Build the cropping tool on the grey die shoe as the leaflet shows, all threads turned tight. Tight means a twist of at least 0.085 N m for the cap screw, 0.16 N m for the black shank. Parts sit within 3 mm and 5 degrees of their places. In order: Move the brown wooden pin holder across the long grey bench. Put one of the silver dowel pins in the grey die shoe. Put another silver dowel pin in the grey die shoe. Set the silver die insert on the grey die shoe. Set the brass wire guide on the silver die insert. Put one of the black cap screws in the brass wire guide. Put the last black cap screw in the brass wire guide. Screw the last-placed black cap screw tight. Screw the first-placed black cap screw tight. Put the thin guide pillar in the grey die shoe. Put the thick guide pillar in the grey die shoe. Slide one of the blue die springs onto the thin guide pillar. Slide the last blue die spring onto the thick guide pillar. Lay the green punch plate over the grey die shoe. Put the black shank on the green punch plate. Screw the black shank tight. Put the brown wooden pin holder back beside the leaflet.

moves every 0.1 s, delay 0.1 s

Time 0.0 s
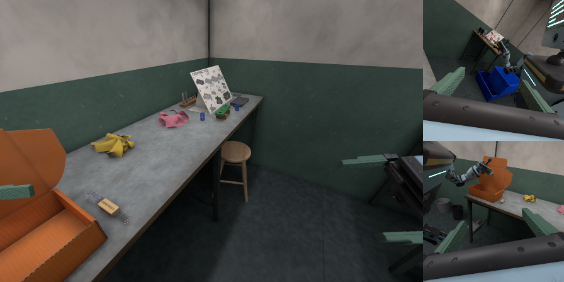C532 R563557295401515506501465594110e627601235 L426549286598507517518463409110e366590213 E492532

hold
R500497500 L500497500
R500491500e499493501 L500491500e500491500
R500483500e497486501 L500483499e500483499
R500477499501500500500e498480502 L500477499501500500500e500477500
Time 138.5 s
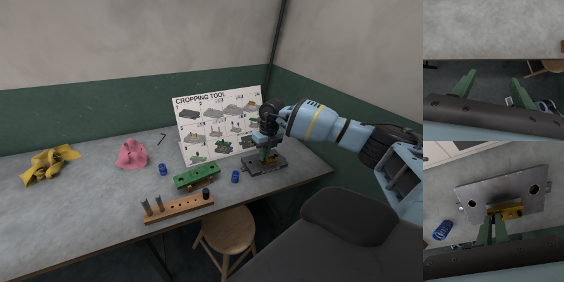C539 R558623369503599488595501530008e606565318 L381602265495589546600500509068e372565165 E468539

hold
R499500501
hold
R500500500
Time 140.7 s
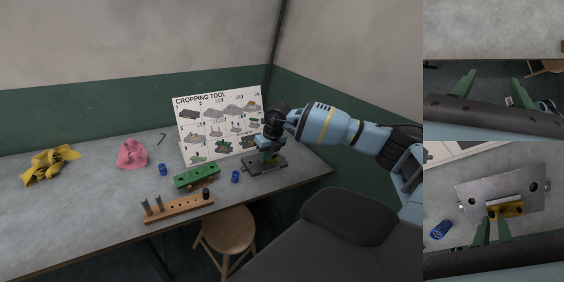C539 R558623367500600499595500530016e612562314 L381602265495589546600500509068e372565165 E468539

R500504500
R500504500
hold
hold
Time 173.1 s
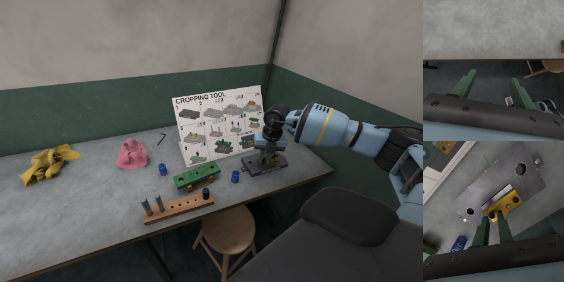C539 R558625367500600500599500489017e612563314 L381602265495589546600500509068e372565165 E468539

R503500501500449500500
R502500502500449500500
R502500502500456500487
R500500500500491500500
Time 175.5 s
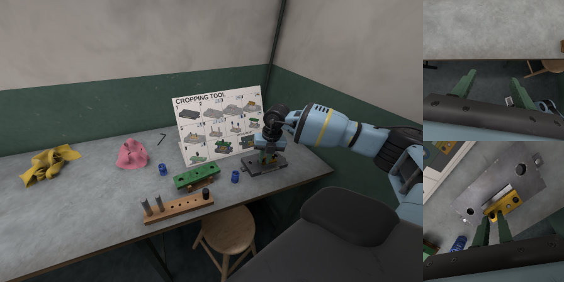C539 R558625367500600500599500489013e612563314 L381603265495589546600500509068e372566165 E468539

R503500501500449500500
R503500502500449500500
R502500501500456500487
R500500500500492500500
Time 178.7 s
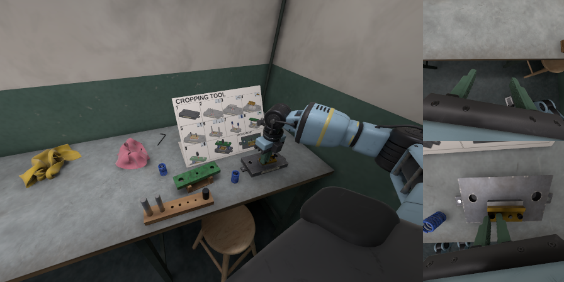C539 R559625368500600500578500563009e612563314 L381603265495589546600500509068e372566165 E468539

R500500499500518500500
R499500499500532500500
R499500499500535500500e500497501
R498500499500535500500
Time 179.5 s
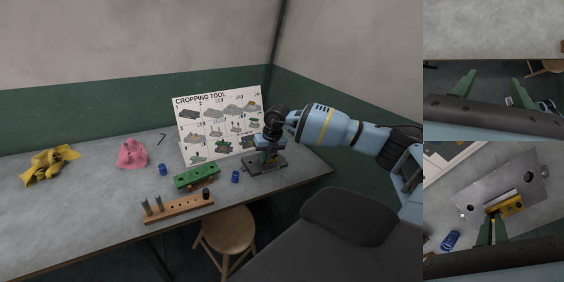C539 R558625368500600500600500492007e612563314 L381602265495589546600500509068e372565165 E468539

R502500500500470500500
R503500500499455500500
R503500500499453500500
R502500501500454500500
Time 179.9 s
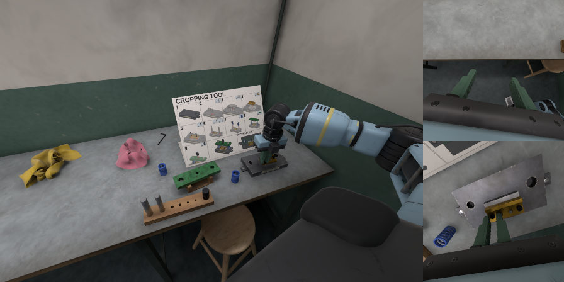C539 R559625368500600499594500534012e612563314 L381602265495589546600500509068e372565165 E468539

R502500501500459500487
R500500501500487500500
R499500500500518500500
R498500499501533500500
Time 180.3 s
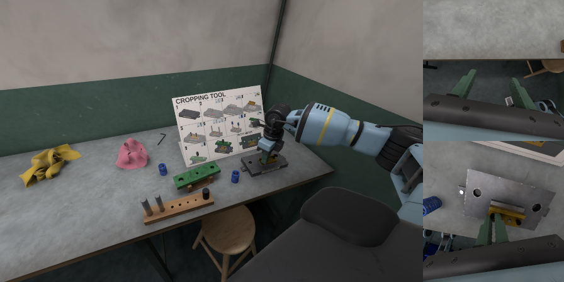C539 R559625368500600499576500565008e612563314 L381602265495589546600500509068e372565165 E468539

R498500499501535500500
R498500500500535500500
R498500500500535500500e499498501
R498500500500535500500
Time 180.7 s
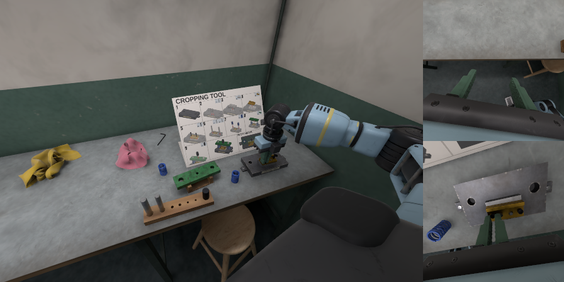C539 R558625367500600500598500517007e612563314 L381602265495589546600500509068e372565165 E468539

R498500501500529500510
R500500501500501500505
R502500500500470500500
R503500500500456500500
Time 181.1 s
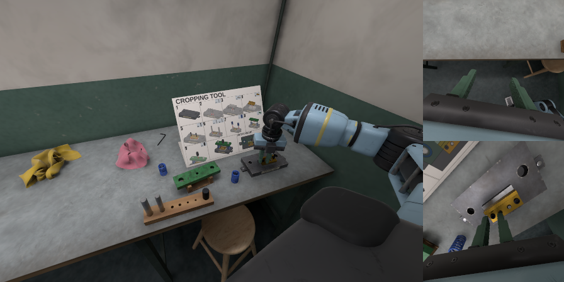C539 R558625368500600500600500493015e612563314 L381603265495589546600500509068e372566165 E468539

R502500500500453500500
R502500501500453500500
R502500501500459500487
R501500501500488500500
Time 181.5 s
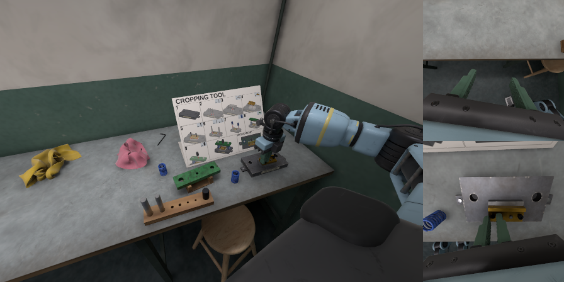C539 R559625368500600500582500558012e612563314 L381603265495589546600500509068e372566165 E468539

R499500499500518500500
R499500499500532500500
R498500499500535500500
R498500499500535500500
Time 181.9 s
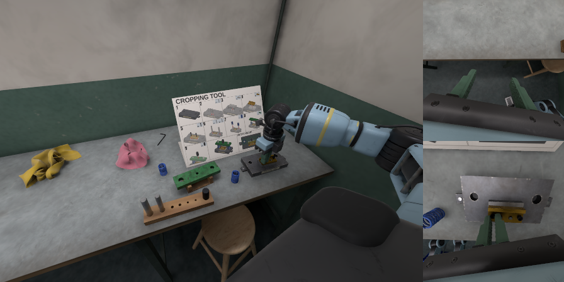C539 R559625368500600500590500543008e612563314 L381603265495589546600500509068e372566165 E468539

R498500500500535500500e500497501
R498500500500535500500
R499500500500530500510
R500500500500501500505
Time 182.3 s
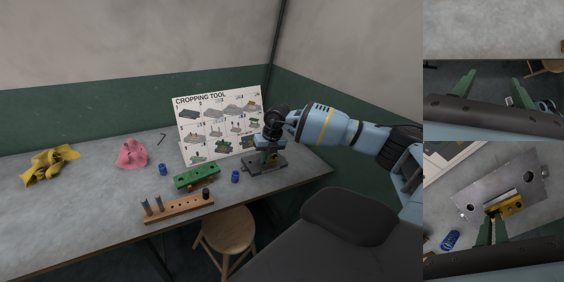C539 R558625368500600500600500498008e612562314 L381602265495589546600500509068e372566165 E468539

R502500500500470500500
R502500501500456500500
R502500501500453500500
R502500501500453500500
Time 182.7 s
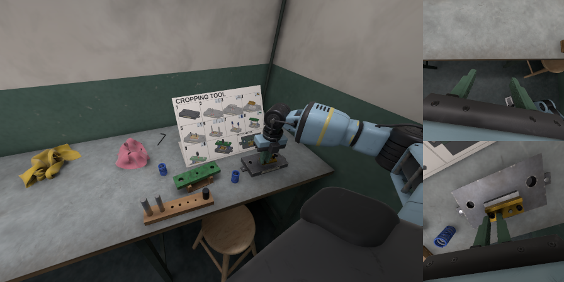C539 R558625368500600500594500534013e612562314 L381602265495589546600500509068e372565165 E468539

R502500501500459500487
R501500500500487500500
R499500499500518500500
R499500499500533500500
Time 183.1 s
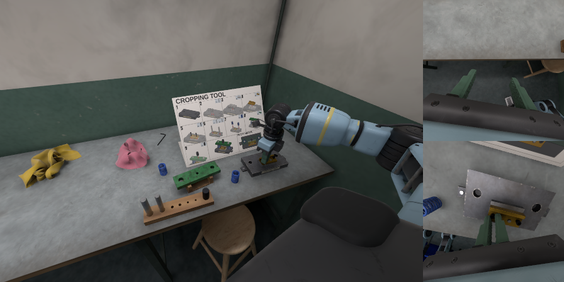C539 R559625368500600500573500568008e612562314 L381602265495589546600500509068e372565165 E468539

R498500499500535500500
R498500499500535500500
R498500500500535500500
R498500500500535500500
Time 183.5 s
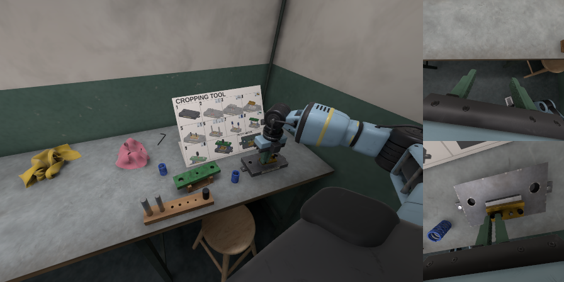C539 R558625367500600500598500517008e612563314 L381602265495589546600500509068e372565165 E468539

R499500500500529500510
R500500500500501500504e500496501
R502500500500470500500
R502500500500455500500
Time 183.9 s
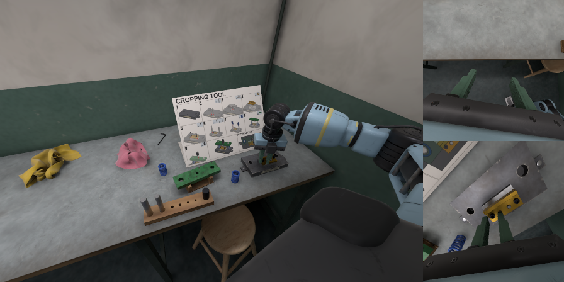C539 R558625368500600500600500499012e612562314 L381602265495589546600500509068e372565165 E468539

R502500501500453500500
R502500502500453500500
R502500502500459500488
R501500500500488500500
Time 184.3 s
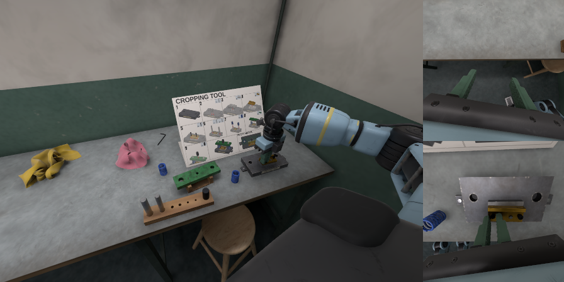C539 R559625368500600500582500558012e612562314 L381602265495589546600500509068e372565165 E468539

R500500499500518500500
R499500499500532500500
R499500499500535500500
R498500499500536500500
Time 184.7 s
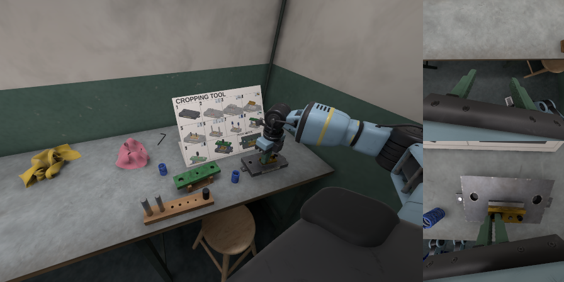C539 R559625368500600500590500543007e612563314 L381602265495589546600500509068e372565165 E468539

R498500499500535500500
R498500500500535500500
R499500500500532500500
R499500500500520500500
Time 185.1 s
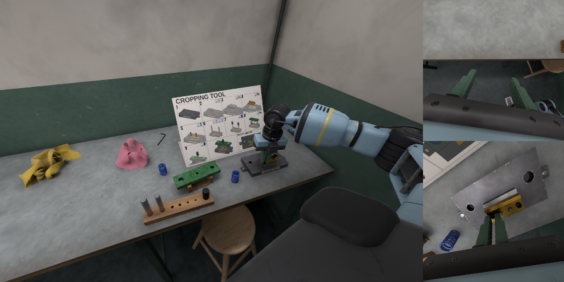C539 R558625368500600500600500492007e612564314 L381602265495589546600500509068e372565165 E468539

R500500500500507500500
hold
hold
R501500500500481500510
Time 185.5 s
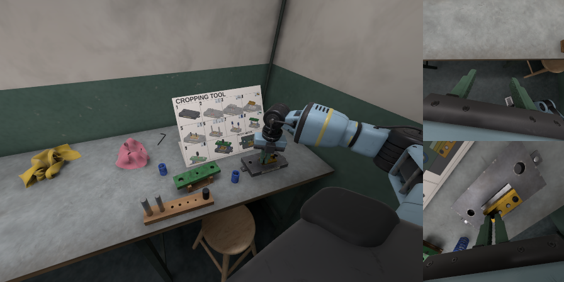C539 R558625368500600500598500480007e612564314 L381602265495589546600500509068e372565165 E468539

R502500500500461500505e501495500
R503500500500453500500
R502500501500453500500
R502501501500454500500
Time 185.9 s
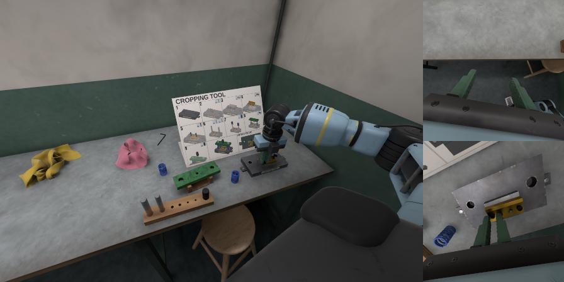C539 R558625368500600500597500526012e612563314 L381603265495588546600500509068e372566165 E468539

R502500501500459500487
R501500500500487500500
R499500500500518500500
R498500499500533500500
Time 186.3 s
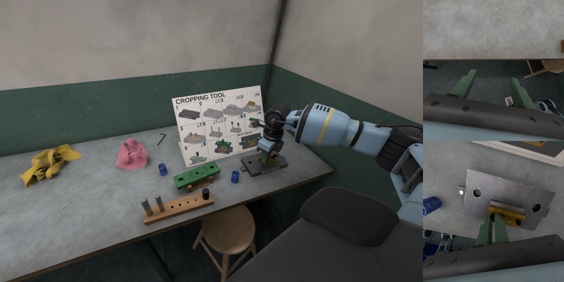C539 R559625368500600500576500565007e612563314 L381603265495589546600500509068e372566165 E468539

R498500499500535500500
R498500500500535500500
R498500500500535500500
R498500500500535500500
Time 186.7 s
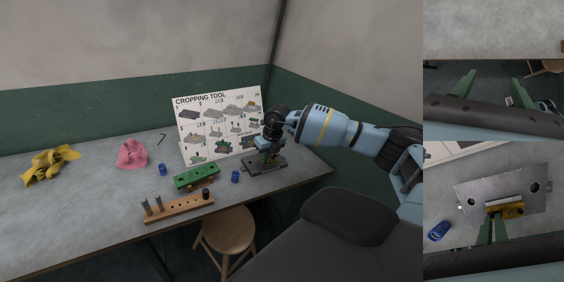C539 R558625368500600500597500524007e612563314 L381603265495589546600500509068e372566165 E468539

R499500500500529500510
R500500500500501500505
R502500500500470500500e501495501
R502500501500456500500
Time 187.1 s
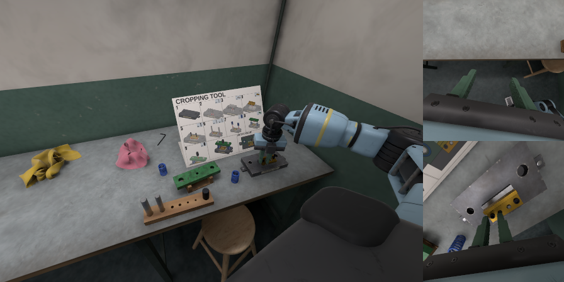C539 R558625368500600499600500493013e612564314 L381603265495589546600500509068e372566165 E468539

R502500501500453500500
R502500501500453500500
R502500501500459500487
R501500501500487500500
